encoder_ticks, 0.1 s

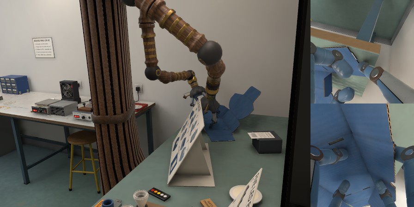R joints 20 54 -120 87 62 -47 -40, 438 116 38, -13 31 -94, -47 82 33, 89, tips 0 -53 179, 56 0 178, 0 55 179, -56 0 179. L joints 75 -4 -23 88 30 -89 -113, 457 453 20, 37 -38 -85, -41 75 -52, 15, tips 0 0 179, 34 0 132, 0 -35 132, -99 0 179. Torso joints 615. Base. Camera 308 -1533 629, -11 96 -27, 99 10 -5
2279,2658,677,3038,2755,1514,1593,89,0,-53,179,56,0,178,0,55,179,-56,0,179,2905,2001,1781,3048,2394,1036,762,15,0,0,179,34,0,132,0,-35,132,-99,0,179,615,0,0,2048

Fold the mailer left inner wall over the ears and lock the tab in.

2285,2651,674,3025,2770,1533,1564,107,0,-71,182,56,0,178,0,55,179,-56,0,179,2898,1993,1777,3050,2382,1046,769,15,0,0,178,34,0,133,0,-35,133,-99,0,179,614,0,0,2048
